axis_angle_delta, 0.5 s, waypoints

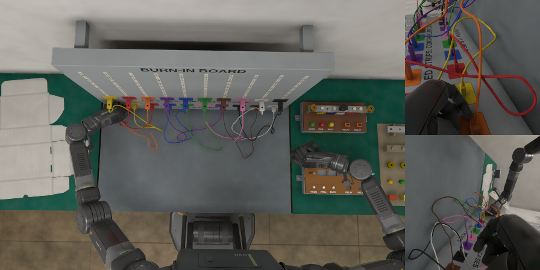R 411 -293 163, 73 34 -59, -43 90 0, 16, tips 17 25 106, 17 69 108, 7 44 74, -10 40 66, -21 39 60. L 577 420 78, 80 -4 -60, 2 100 -3, 16, tips 17 -25 107, 17 -67 108, 6 -44 66, -10 -42 58, -22 -41 52. Base. Camera 303 78 1275, 13 -1 -99, 2 -100 1

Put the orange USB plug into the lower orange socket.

right position: 0.0 0.0 0.0; rotation: 0.80 -0.60 -0.02 0.1; gripper: 1.6; thumb: 0.0 0.0 0.0; middle: 0.0 0.0 0.0; ring: 0.0 0.0 0.0; little: 0.1 0.0 0.1
left position: -2.2 0.3 0.5; rotation: 0.63 0.68 -0.37 0.4; gripper: 1.7; thumb: 0.0 0.0 -0.1; index: 0.0 -0.2 -0.1; middle: 0.0 0.0 0.7; ring: 0.0 0.1 0.7; little: 0.1 0.1 0.5
base: -0.1 0.0 0.0
